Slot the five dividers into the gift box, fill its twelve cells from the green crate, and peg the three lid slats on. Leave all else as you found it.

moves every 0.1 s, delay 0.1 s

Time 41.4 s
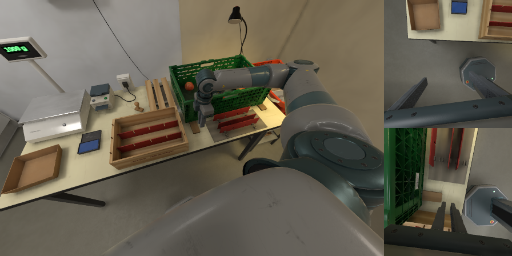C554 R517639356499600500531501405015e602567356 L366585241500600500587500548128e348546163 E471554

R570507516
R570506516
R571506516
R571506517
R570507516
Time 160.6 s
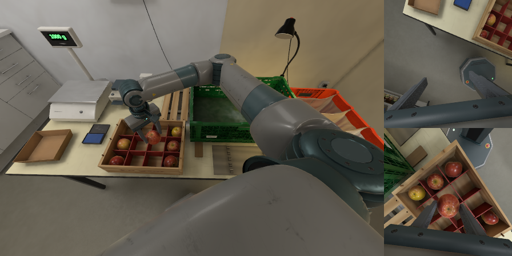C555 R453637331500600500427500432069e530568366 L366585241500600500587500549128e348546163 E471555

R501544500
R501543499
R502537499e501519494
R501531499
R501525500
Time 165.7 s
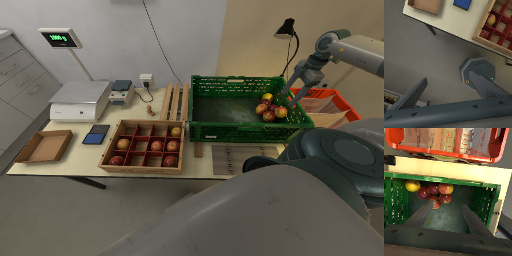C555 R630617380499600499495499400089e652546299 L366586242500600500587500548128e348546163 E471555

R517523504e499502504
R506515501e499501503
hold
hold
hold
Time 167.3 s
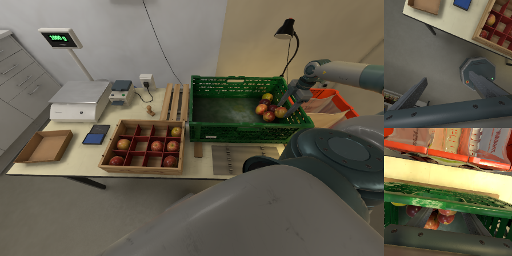C555 R638645383500600499499499400082e650547304 L366586241500600500587500548128e348546163 E471555

hold
R500501499
R500500499500500500493
hold
hold
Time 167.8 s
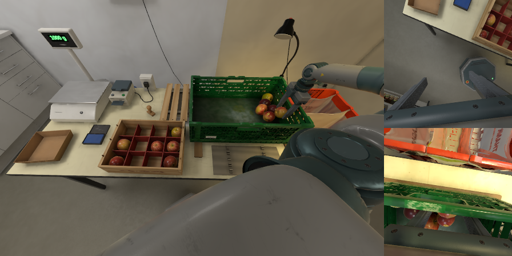C555 R638647383500600499499499400074e650548305 L366586241500600500587500549128e348546163 E471555

R500498499501500500493
hold
R500498499500500500493
R499498499500500500500
R499499499500500500493
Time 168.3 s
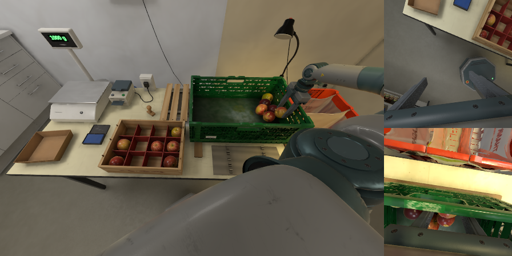C555 R638647383500600500499500400068e650548305 L366586241500600500587500549128e348546163 E471555

hold
R500499499
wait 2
R500486499
R499471499e504500491
R500453499e505499487
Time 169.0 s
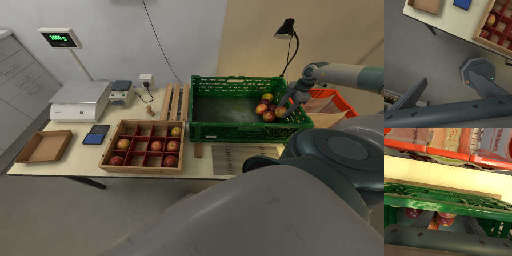C555 R638645383500600500499500400068e650547304 L366586241500600500587500548128e347546163 E471555

R500441499e505499486
R499432498
R495429498
R481435495500503500500
R464446492500505500500
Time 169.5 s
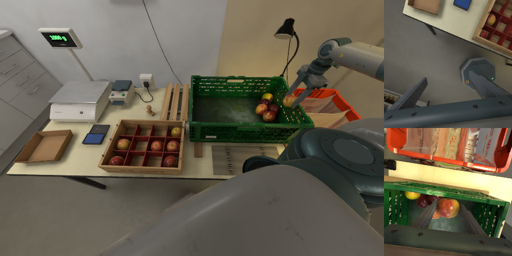C555 R637621383500600500498500400068e652546299 L366586241500600500587500548128e347546163 E471555

R447465488499507500500
R435481486499508500500e496502512
R428492485499509500500e494503516
R426496484500509501500e493505519
R425498483500509501500
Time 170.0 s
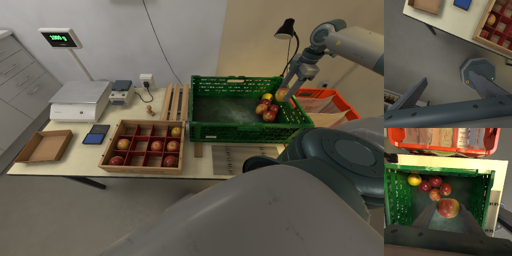C555 R615610378501600500488500401068e652546301 L366586242500600500587500548128e348546163 E471555

R425499482500509501500
R425499481500509501500
R426499480499509501500
R426498480499510501500
R426498479499510501500
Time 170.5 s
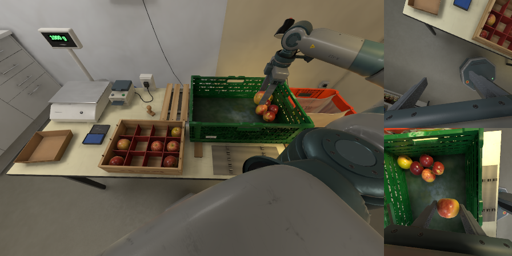C555 R585609371501600500475500403068e647547312 L366586241500600500587500549128e348546163 E471555

R426499478500510501500
R427499476500509501500
R428498475500509501500
R428498474500509501500e457505552
R429498473500509501500e451503552
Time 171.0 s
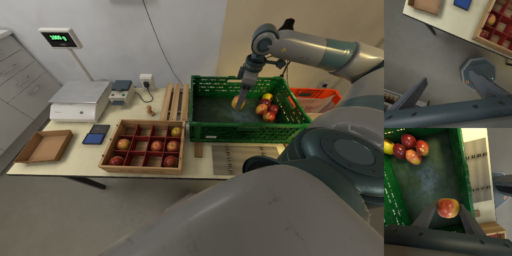C555 R555609362500600500462500407068e635550330 L366586241500600500587500548128e348546163 E471555

R429498472500509501500e444503552
R430498471499510501500e439501551
R431498469499510501500
R432498468500510501500
R432498467500509500500
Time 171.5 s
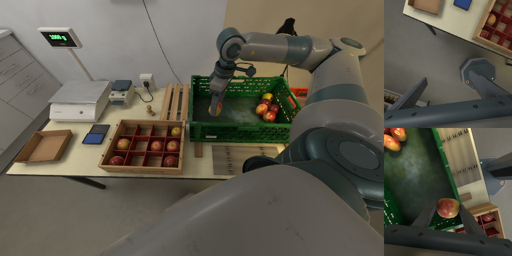C555 R526608351500600500450500413068e613550351 L366585241500600500587500548128e348546163 E471555

R433499466500509500500
R433500464500509500500
R434503463500509501500e416503527
R435507463500509501500e416503521
R438515463500509501500
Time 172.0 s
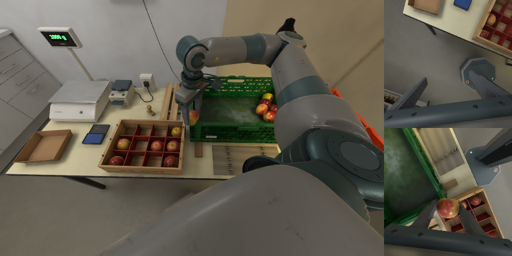C555 R499609337501600500439501421068e580551366 L366585241500600500587500549128e348546163 E471555

R440522463500509501500
R442527463500509501500
R442528463499509501500
R442529463500508501500
R443529462500508501500e428522489
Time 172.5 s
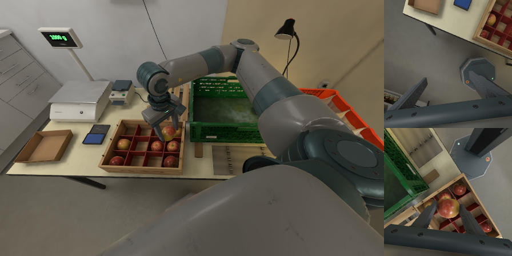C555 R474619323501600500429501429068e547558370 L366586241500600500587500549128e349546163 E471555

R446528464500508501500
R451526467500508501500
R465523476
R479519486
R491512494
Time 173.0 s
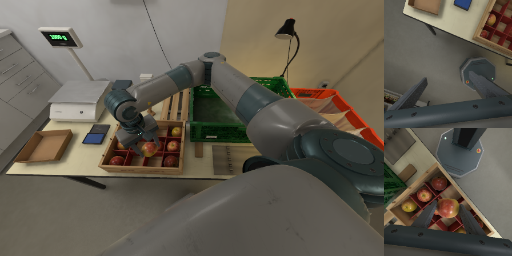C555 R454630310501600500423501436068e520566364 L366586241500600500587500549128e349546163 E471555

hold
R500501499
hold
hold
hold
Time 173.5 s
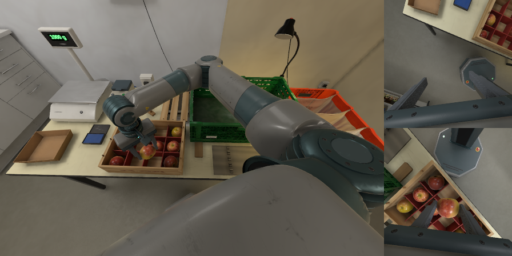C555 R453632309500600500423500437068e518568363 L366586241500600500587500548128e349546163 E471555

hold
hold
R503499500
hold
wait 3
R501509500
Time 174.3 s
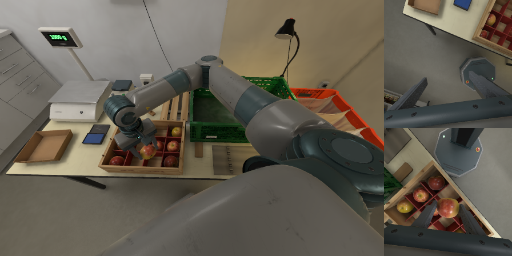C555 R453632309500600500423500437068e518569363 L366586241500600500587500548128e349546163 E471555

R501520500
R502533500
R502541500
R502544500
R501543500
